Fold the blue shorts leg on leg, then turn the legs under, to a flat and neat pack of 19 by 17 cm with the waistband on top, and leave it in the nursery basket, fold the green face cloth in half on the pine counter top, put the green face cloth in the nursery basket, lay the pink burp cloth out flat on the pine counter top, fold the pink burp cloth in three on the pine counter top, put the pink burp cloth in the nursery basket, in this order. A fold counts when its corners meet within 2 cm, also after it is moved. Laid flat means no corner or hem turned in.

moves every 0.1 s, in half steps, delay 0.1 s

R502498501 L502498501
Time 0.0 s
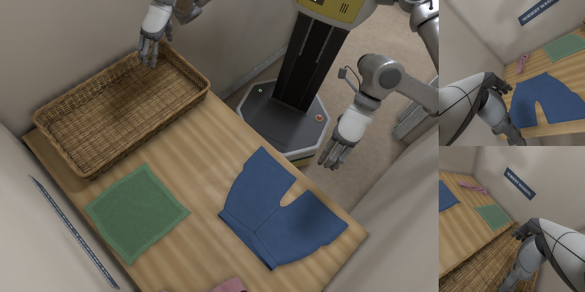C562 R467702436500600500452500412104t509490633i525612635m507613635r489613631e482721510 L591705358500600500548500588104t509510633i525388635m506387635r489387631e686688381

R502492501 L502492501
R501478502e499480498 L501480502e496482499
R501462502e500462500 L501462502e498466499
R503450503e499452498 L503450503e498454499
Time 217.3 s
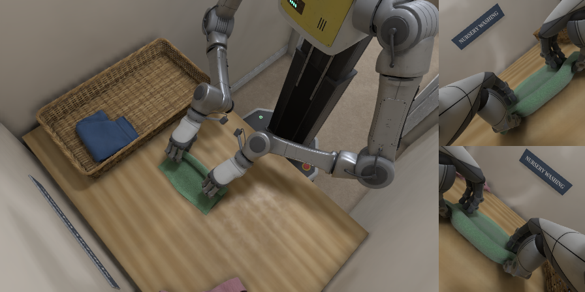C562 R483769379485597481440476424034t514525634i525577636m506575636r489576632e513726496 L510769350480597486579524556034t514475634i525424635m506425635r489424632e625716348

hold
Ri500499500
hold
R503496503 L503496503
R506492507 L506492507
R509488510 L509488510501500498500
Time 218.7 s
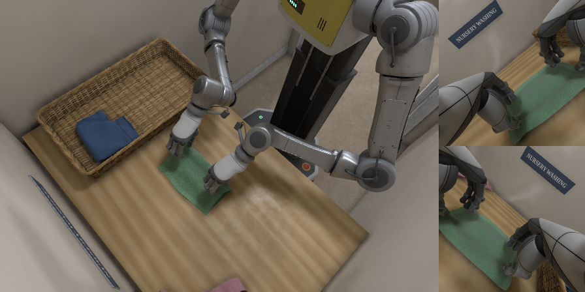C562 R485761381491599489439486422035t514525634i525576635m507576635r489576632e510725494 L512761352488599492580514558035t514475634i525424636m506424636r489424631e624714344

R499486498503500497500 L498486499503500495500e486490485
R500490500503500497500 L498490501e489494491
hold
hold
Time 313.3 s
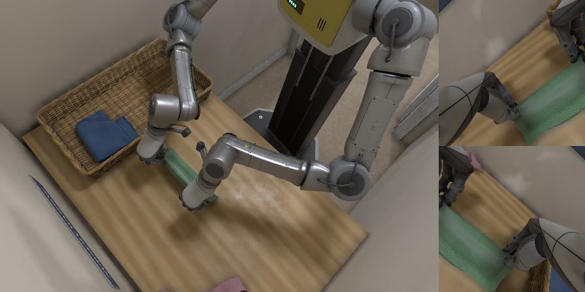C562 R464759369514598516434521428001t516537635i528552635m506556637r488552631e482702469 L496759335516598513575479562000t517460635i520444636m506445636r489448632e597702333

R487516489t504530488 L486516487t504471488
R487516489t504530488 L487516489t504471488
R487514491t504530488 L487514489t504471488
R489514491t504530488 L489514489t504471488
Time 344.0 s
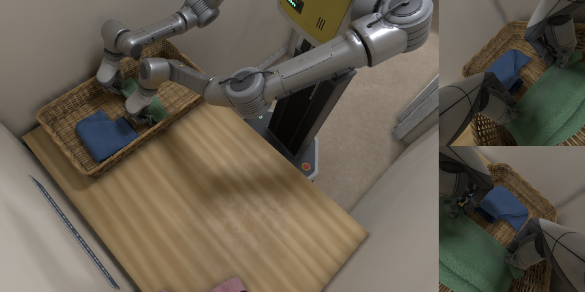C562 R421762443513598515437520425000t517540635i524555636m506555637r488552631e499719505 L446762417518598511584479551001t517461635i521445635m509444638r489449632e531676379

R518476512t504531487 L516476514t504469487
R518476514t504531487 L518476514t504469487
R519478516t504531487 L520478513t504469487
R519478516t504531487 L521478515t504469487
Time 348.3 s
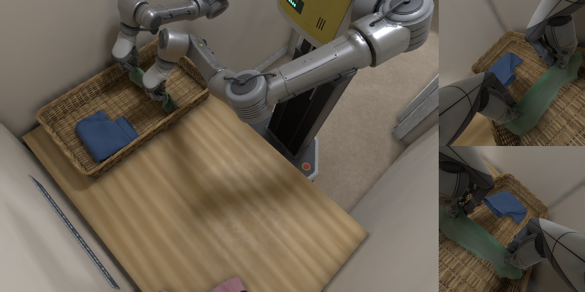C562 R435748457514598516437521425000t517540635i524555636m506555637r488552631e508721520 L461747431518598511583479551001t517461635i521445635m509444638r489449632e530670372

R490510488t504531487 L490508488t504469487
R490510488t504531487 L490510488t504469487
R490510488t504531487 L490512488t504469487
R490512488t504531487e495500481 L490514488t504469487
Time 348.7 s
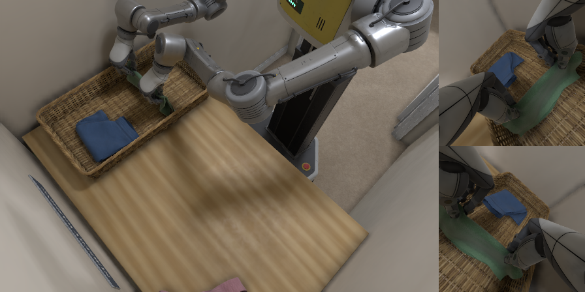C562 R433750455514598516437521425000t517540635i524555636m506555637r488552631e507721518 L458750428518598511583479552001t517461635i521445635m509444638r489449632e530671372

R490514488t504531487 L490514486t504469487
R490516486t504531487 L490516486t504469487
R490518486t504531487 L490518486t504469487
R489518489t504531487 L490518488t504469487
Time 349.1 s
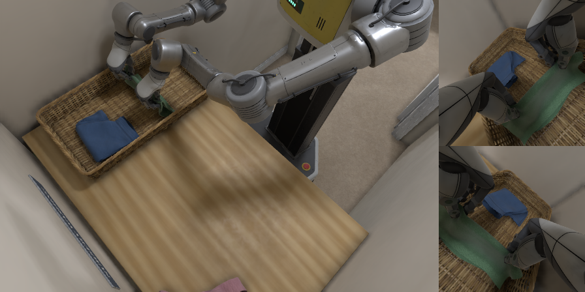C562 R430754452514598516437521425000t517540635i524555636m506555637r488552631e506721514 L455754426518598511583479551001t517461635i521445635m509444638r489449632e531672374

R489518489t504531487 L490518488t504469487
R490518488t504531487 L492520488t504469487
R493520490t504531487 L493520490t504469487
R493518491t504531487 L493518490t504469487
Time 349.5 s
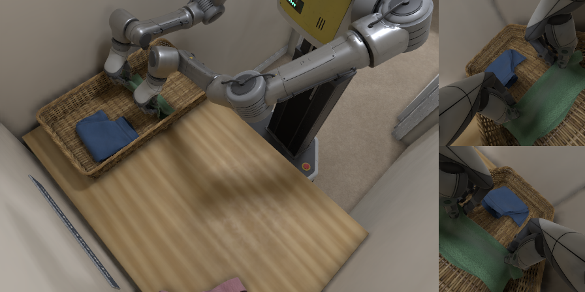C562 R427758450514598516437521425000t517540635i524555636m506555637r488552631e504721512 L453758423518598511583479551001t517461635i521445635m509444638r489449632e531674375

R493518491t504531487 L493518491t504469487e498504515
R493518491t504531487 L495518491t504469487
R495516491t504531487 L496516493t504469487
R496516493t504531487 L496516493t504469487
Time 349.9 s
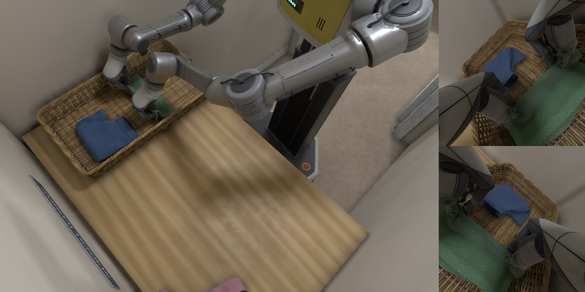C562 R425763448514598516437521425000t517540635i524555636m506555637r488552631e503721510 L451763421518598511583479551001t517461635i521445635m509444638r489449632e531676378

R498514494t504531487 L498514494t504469487
R499512496t504531487 L499512496t504469487
R499508498t504531487 L501510496t504469487
Rt504531487 Lt504469487
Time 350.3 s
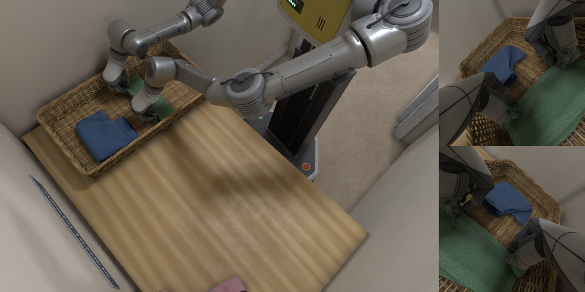C562 R424766447514598516437521425000t517540635i524555636m506555637r488552631e503721508 L450766420518598511583479551001t517461635i521445635m509444638r489449632e532678380

R502500499t504531487 Lt504469487
Rt504531487 Lt504469487
Rt504531487 Lt504469487
Rt504531487 L502498499t504469487
R501498498t504531487 L499498498t504469487
R499498496t504531487 L499498496t504469487
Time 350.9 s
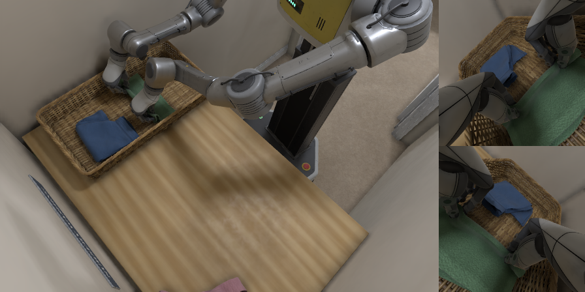C562 R424767447514598516437521425000t517540635i524555636m506555637r488552631e503721508 L450767420518598511583479552001t517461635i521445635m509444638r489449632e532678380

R496498495t504531487 L499498496t504469487
R496498495t504531487 L498498494t504469487
R496498495t504531487 L498498494t504469487
R496498495t504531487 L496498495t504469487
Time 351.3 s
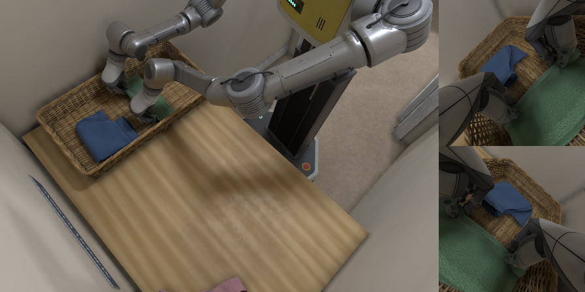C562 R423767446514598516437521425000t517540635i524555636m506555637r488552631e502720507 L449767419518598511583479551001t517461635i521445635m509444638r489449632e532678381

R498498494t504531487 L496498495t504469487
R499498496t504531487 Lt504469487
Rt504531487 L501496498t504469487
Rt504531487 Lt504469487
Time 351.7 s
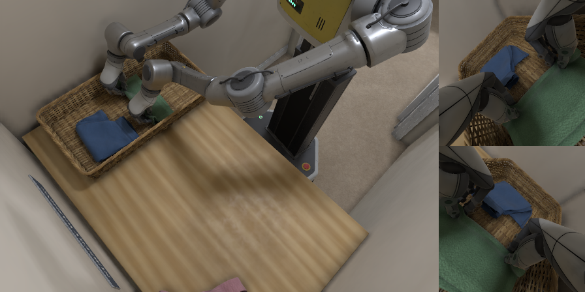C562 R422767445514598516437521425000t517540635i524555636m506555637r488552631e501720506 L448767418518598511583479551001t517461635i521445635m509444638r489449632e531678382

Rt504531487 Lt504469487
Rt504531487 Lt504469487
Rt504530488i497483493m500489494 Lt504470488m497512494r500499500
R501498498t502518493i500493497m501498496r500507501 Lt502481493i502507497m498504496r500493501
Rt499499497i501510500m501511498r500515501 Lt499500498i503491500m499490498r500483501
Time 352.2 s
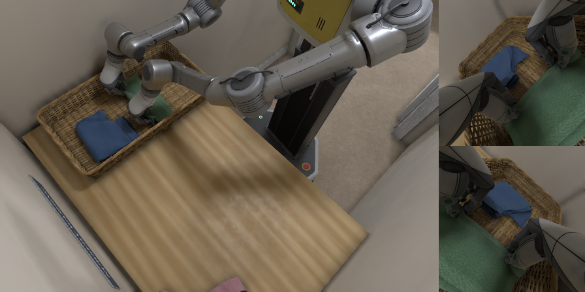C562 R422767445514598516437521425000t517540635i525555636m506555637r488552631e501720506 L447767418518598511583479552001t516461635i521444635m508444638r489448632e531678382

Rt498487499i500518501m500517499r500526502 L502498499t498512499i503481500m499485499r500480501
Rt497483500i499519500m499514499r500518500 Lt497516499i501481499m498483498r500487499
Ri499514499m500512500r500509499 L504498499m499488499r500491499
Rt499495500i499505499m500506500 Lt499505500i500496500r500495499
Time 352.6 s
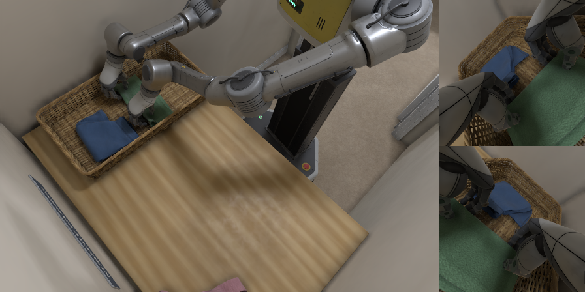C562 R422767445514598516437521425029t515527634i525574636m506572635r488576632e501720506 L447767418518598511583479551030t515473634i525425635m507427635r489428632e531678382

Rm500503500 Lm500499500
Ri500499500
Lt500499500i500501500r500499500
hold
R502496499 L502498499
R501496498 L501498498
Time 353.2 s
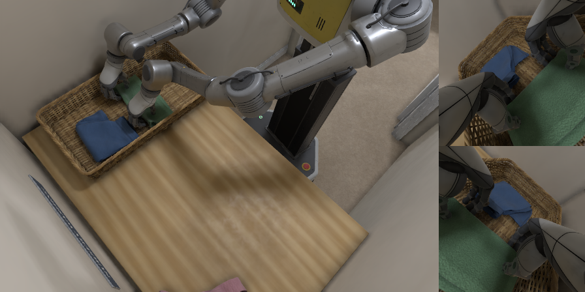C562 R422767445514598516437521425035t514525634i525576636m506576635r488576632e501720506 L447767418518598511583479552034t514475634i525424635m506424635r489423631e531678382

L501496498
R499498498 L501496498
R499494496 L499494496
R496490495 L498490494
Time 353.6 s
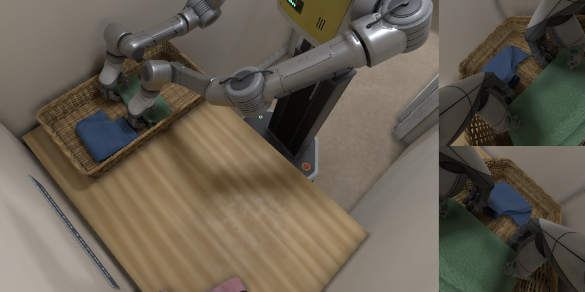C562 R421767444514598516437521425035t514525634i525576636m506576635r488576632e501720506 L447767417518598511583479552034t514475634i525424635m506424635r489423631e531678382

R493486491498500501500 L496486493
R493486491499500502500 L495486491499500502500
R493484491497500503500 L495484491497500505500
R496482493495500504500 L496484493497500505500
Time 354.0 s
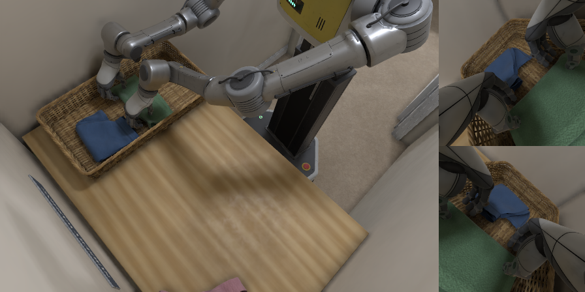C562 R420765443513598515437520425035t514525634i525576636m506576635r488576632e499719504 L445765416517598510583480552034t514475634i525424635m506424635r489423631e531677381

R499480496495500505500 L498482494497500505500
R504480501495500505500 L504478499498500507500
R505478503493500506500 L507476502496500507500e496486487
R507476504493500506500 L509476504496500507500
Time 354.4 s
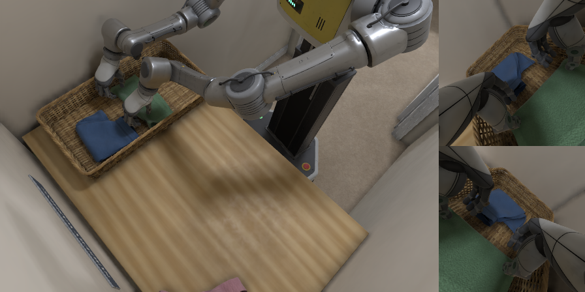C562 R419761442510599511436515424035t514525634i525576636m506576635r488576632e500719505 L444761415512599508584485552034t514475634i525424635m506424635r489423631e531676378

R507474504495500505500 L507476504496500507500
R507476504495500504500 L509476504497500505500
R507476502495500504500 L507476504497500503500
R507476502497500503500 L507478502497500503500
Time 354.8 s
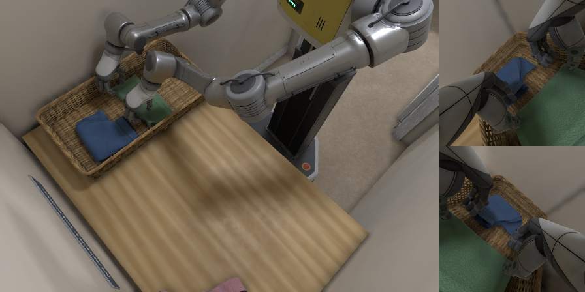C562 R420756443506600507436509424035t514525634i525576636m506576635r488576632e502720508 L445756416508600505585491552034t514475634i525424635m506424635r489423631e530673375

R507478504497500503500 L507478502497500505500
R507480504 L509478504
R507480504498500501500 L509480504499500502500
R507482504498500501500 L507482504
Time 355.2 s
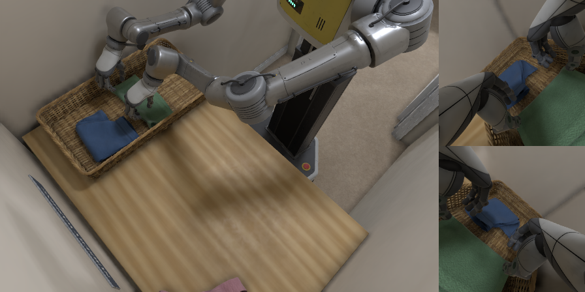C562 R421752443504600505436506424035t514525634i525576636m506576635r488576632e503720510 L446752417505600503585494553034t514475634i525424635m506424635r489423631e530671373

R507486504499500502500 L505486503
R505488503 L505488503
R504492501 L504492501
R504494499
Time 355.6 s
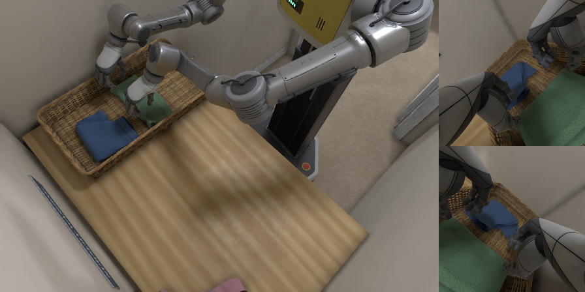C562 R421750444503600504436505424035t514525634i525576636m506576635r488576632e503721511 L447749417505600503585494553034t514475634i525424635m506424635r489423631e530670372

L504498499
L504498499501500502500
hold
hold
Le493490506
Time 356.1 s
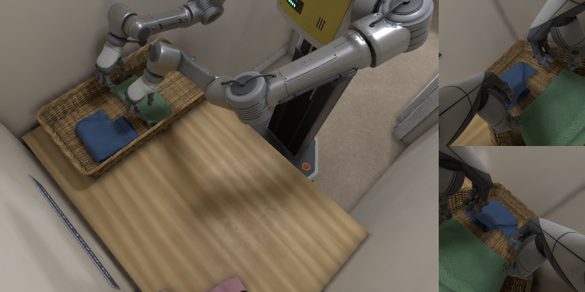C562 R421749444503600504436505424035t514525634i525576636m506576635r488576632e503721511 L447749417504600503585495552034t514475634i525424635m506424635r489423631e530670371

L502498501e484468509
L502496501e478450510
Le475444513
Le479448514
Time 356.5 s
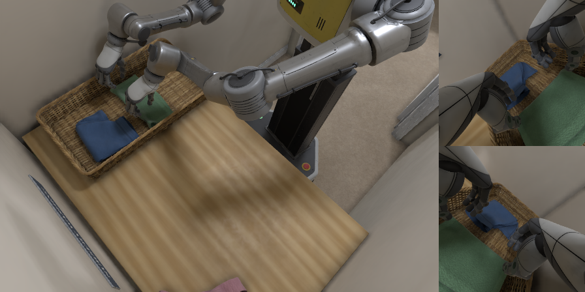C562 R421749444503600504436505424035t514525634i525576636m506576635r488576632e503720511 L447750418504600503585495552034t514475634i525424635m506424635r489423631e528664372

hold
hold
L504498499
hold
hold
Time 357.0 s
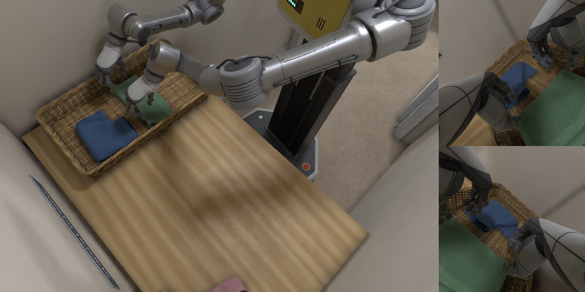C562 R422749444503600504436505424035t514525634i525576636m506576635r488576632e503720511 L447749417504600503585495552034t514475634i525424635m506424635r489423631e525657373

R502488499498500501500 L504480493497498503500t500503500i500497500m500497500r500498500e497484497
R504478499497500503500 L504462484496498507500t499506500i500494500m500494500r500494500e498472484
R504472499495500505500 L504450478494498510500t499506500i500494500m500493500r500494500
R506472500495500504500 L506450476494496510500i500496500
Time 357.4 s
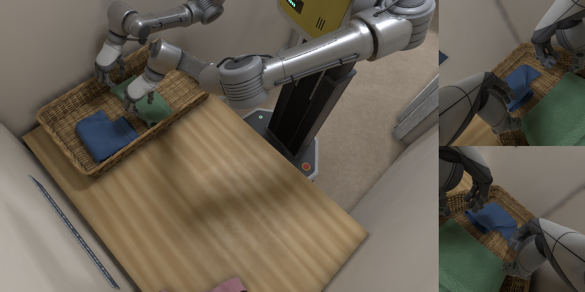C562 R421747444502600502436503424035t514525634i525576636m506576635r488576632e503720511 L447744415501600501584499553042t514478634i525420635m507420635r488419632e525654371

R508470498495500504500 L505458472494496508500r500498500
R508470498495500505500 L506468469495496505500t500501500
R507470496495500505500 L508478460497496503500
R507472496497500503500 L508484454497494503500e509484473
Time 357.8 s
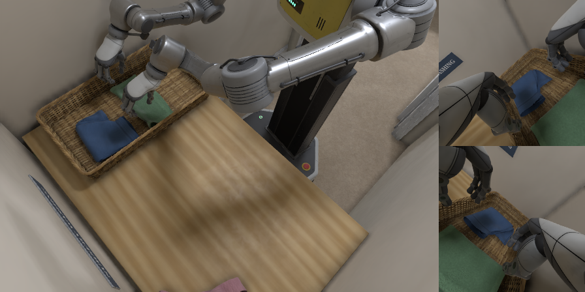C562 R422741443499600498436498424035t514525634i525576636m506576635r488576632e504720512 L447737409495600497583505556048t513481634i525417635m507417635r488416631e526649366

R509476493497500503500 L510486447497494503500e510486470
R510478493495500504500 L513488440497494503500e513488465
R514480490495500504500 L515488436497492503500e518490460
R517484487497500503500 L516488429497492503500e521490457
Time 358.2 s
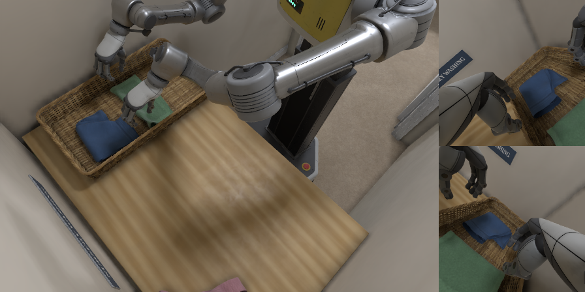C562 R424736442496600495436494424035t514525634i525576636m506576635r488576632e505721513 L449734397493600494580509559048t513481634i525417635m507417635r488416631e528646358

R520484484497498503500 L518488422499492502500e526488451
R521484480497498503500 L521490417499492502500e528486451
R525484477495498504500e512508482 L523492413499492502500e530490450
R528486474495498504500 L524492408499490502500e534490449
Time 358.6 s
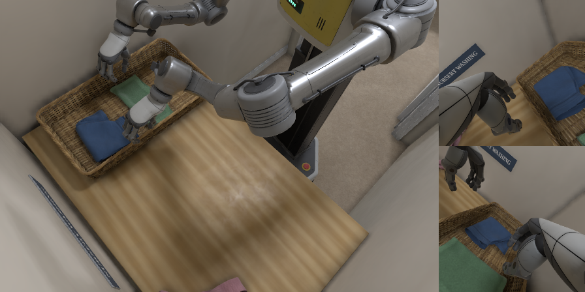C562 R427733438494600492437490423035t514525634i525576636m506576635r488576632e507722512 L453732381492599493576511564048t513481634i525417635m507417635r488416631e534643348

R531488471497498503500 L526492406498490501500e534494451
R533486470497498503500 L528492407498490501500e537490452
R535488468497496503500 L530494407499490502500e542492451
R534488466497496503500 L532496406499490502500e540490456
